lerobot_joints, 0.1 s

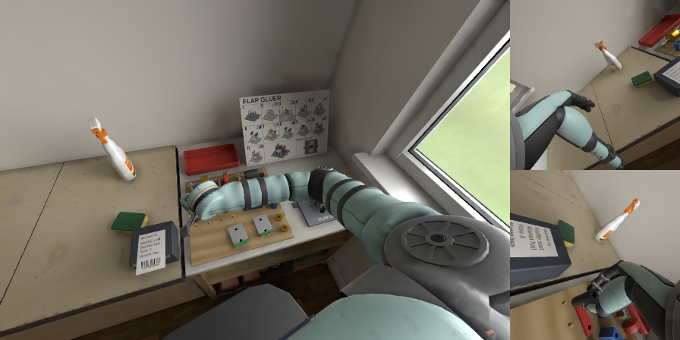R joints 51 32 -65 106 46 -86 87, 457 -19 819, 0 0 -100, 94 33 0, 11, tips 12 26 104, 17 50 106, 3 49 105. L joints 37 136 -52 141 82 -25 59, 338 396 1030, -1 0 -100, -100 0 1, 81, tips 13 10 103, 18 -89 104, 3 -90 105. Torso joints 261. Base. Head -27 44. Camera 119 -36 1385, 56 -33 -76, -46 -89 5
{"right_j1.pos": 51.4, "right_j2.pos": 31.8, "right_j3.pos": -65.3, "right_j4.pos": 105.6, "right_j5.pos": 46.4, "right_j6.pos": -86.3, "right_j7.pos": 87.5, "right_grip.pos": 13, "right_thumb_x.pos": 12.2, "right_thumb_y.pos": 26.3, "right_thumb_z.pos": 104.5, "right_index_x.pos": 17.5, "right_index_y.pos": 50.4, "right_index_z.pos": 105.5, "right_middle_x.pos": 3.4, "right_middle_y.pos": 49.1, "right_middle_z.pos": 104.9, "left_j1.pos": 36.5, "left_j2.pos": 136.3, "left_j3.pos": -51.8, "left_j4.pos": 140.6, "left_j5.pos": 81.7, "left_j6.pos": -25.0, "left_j7.pos": 58.7, "left_grip.pos": 100, "left_thumb_x.pos": 12.8, "left_thumb_y.pos": 10.4, "left_thumb_z.pos": 103.3, "left_index_x.pos": 17.8, "left_index_y.pos": -89.1, "left_index_z.pos": 104.2, "left_middle_x.pos": 3.5, "left_middle_y.pos": -89.6, "left_middle_z.pos": 105.2, "t1.pos": 261.4, "forward.pos": 0.0, "left.pos": 0.0, "turn_left.pos": 0.0, "pan.pos": -27.4, "tilt.pos": 44.2}

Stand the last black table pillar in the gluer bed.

{"right_j1.pos": 50.1, "right_j2.pos": 40.0, "right_j3.pos": -62.1, "right_j4.pos": 115.5, "right_j5.pos": 51.3, "right_j6.pos": -89.5, "right_j7.pos": 87.9, "right_grip.pos": 0, "right_thumb_x.pos": 13.2, "right_thumb_y.pos": 35.3, "right_thumb_z.pos": 102.5, "right_index_x.pos": 17.2, "right_index_y.pos": 44.4, "right_index_z.pos": 103.9, "right_middle_x.pos": 3.6, "right_middle_y.pos": 47.3, "right_middle_z.pos": 104.1, "left_j1.pos": 36.6, "left_j2.pos": 136.4, "left_j3.pos": -51.7, "left_j4.pos": 140.8, "left_j5.pos": 81.6, "left_j6.pos": -25.2, "left_j7.pos": 58.9, "left_grip.pos": 100, "left_thumb_x.pos": 12.8, "left_thumb_y.pos": 10.4, "left_thumb_z.pos": 103.3, "left_index_x.pos": 17.8, "left_index_y.pos": -89.1, "left_index_z.pos": 104.2, "left_middle_x.pos": 3.5, "left_middle_y.pos": -89.6, "left_middle_z.pos": 105.2, "t1.pos": 261.4, "forward.pos": 0.1, "left.pos": 0.0, "turn_left.pos": 0.0, "pan.pos": -27.4, "tilt.pos": 44.2}
